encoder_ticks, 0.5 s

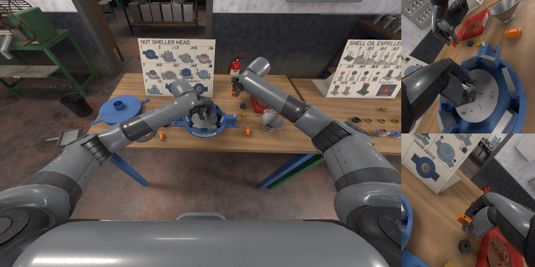R joints 54 44 -50 78 45 -60 39, 740 -197 79, 1 1 -100, 100 9 1, 6, tips 16 34 123, 24 57 124, 6 56 124, -14 42 56. L joints 48 33 -53 97 48 -61 18, 603 -22 45, 0 -1 -100, -69 72 -1, 22, tips 16 -24 124, 25 -64 125, 6 -63 125, -14 -43 56. Torso joints 628. Base. Head 0 54. Camera 123 0 553, 58 0 -81, 0 -100 0
2658,2546,1477,2941,2558,1366,2494,6,16,34,123,24,57,124,6,56,124,-14,42,56,2589,2419,1442,3153,2590,1354,2248,22,16,-24,124,25,-64,125,6,-63,125,-14,-43,56,628,0,0,2048,2049,2666

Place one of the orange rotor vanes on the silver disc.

2606,2550,1473,3189,2447,1196,2699,0,20,60,112,23,44,119,6,43,118,-13,43,56,2610,2460,1491,3222,2623,1285,2276,50,17,-13,123,26,-80,125,6,-80,125,-13,-41,65,628,0,0,2048,2050,2665
